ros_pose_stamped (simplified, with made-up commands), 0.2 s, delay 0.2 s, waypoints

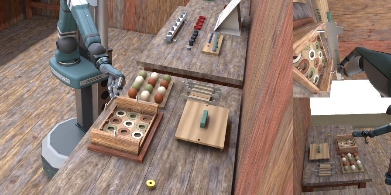R 227 637 144, 57 52 -63, -39 85 34, 0, tips 14 42 124, 18 54 125, 6 45 63. Base. Camera 920 1525 858, -59 -60 -54, -73 68 6
pose: {position: {x: 0.2271, y: 0.6367, z: 0.1436}, orientation: {x: -0.125, y: 0.895, z: 0.240, w: 0.355}}
gripper: {position: 0.0000}
thumb: {thumb_x: 0.0136, thumb_y: 0.0416, thumb_z: 0.1241}
index: {index_x: 0.0175, index_y: 0.0540, index_z: 0.1254}
middle: {middle_x: 0.0065, middle_y: 0.0448, middle_z: 0.0629}
base: {forward: 0.0000, left: 0.0000, turn_left: 0.000}

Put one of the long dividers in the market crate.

pose: {position: {x: 0.2278, y: 0.6168, z: 0.1037}, orientation: {x: -0.124, y: 0.895, z: 0.233, w: 0.358}}
thumb: {thumb_x: 0.0165, thumb_y: 0.0516, thumb_z: 0.1209}
index: {index_x: 0.0182, index_y: 0.0431, index_z: 0.1215}
